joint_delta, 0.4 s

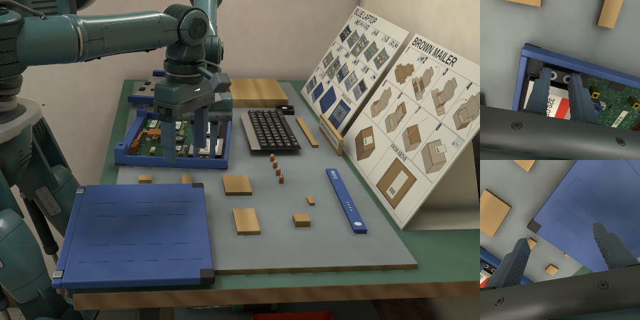R joints 83 52 -85 104 -95 90 -107, 454 -238 125, 1 0 -100, -36 -93 0, 78. L joints 92 4 -113 83 -84 68 0, 440 -35 42, 0 0 -100, -98 -22 0, 23. Torso joints 421. Base. Camera 707 -1206 506, -15 92 -37, 98 17 3

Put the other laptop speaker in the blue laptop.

R501500501500501502500500 L529514519522521525510537 B500500500
